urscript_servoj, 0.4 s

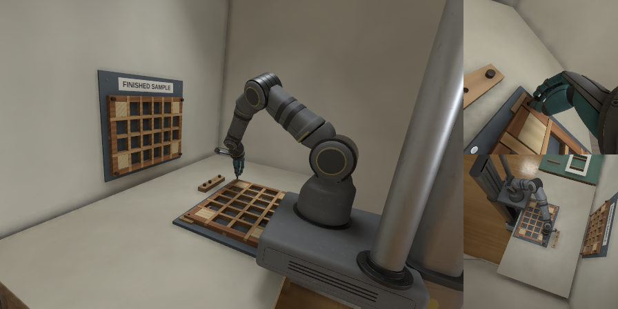R joints 6 51 -32 94 -29 26 93, 447 -337 864, 0 -5 -100, -2 -100 5, 7, tips 13 30 104, 20 51 105, 5 49 105. Torso joints 581. Base. Camera 71 606 1236, 39 -88 -27, -90 -43 9
servoj([0.1029, 0.8866, -0.5536, 1.6410, -0.5135, 0.4529, 1.6175])
rq_move(233)
set_thumb([0.013, 0.030, 0.104])
set_index([0.020, 0.051, 0.105])
set_middle([0.005, 0.049, 0.105])
set_torso([0.581])
set_base([0.000, 0.000, 0.0000])

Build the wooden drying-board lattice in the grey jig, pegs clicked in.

servoj([0.0897, 0.9133, -0.5704, 1.6432, -0.5188, 0.4294, 1.6440])
rq_move(255)
set_thumb([0.014, 0.039, 0.102])
set_index([0.019, 0.044, 0.103])
set_middle([0.005, 0.046, 0.103])
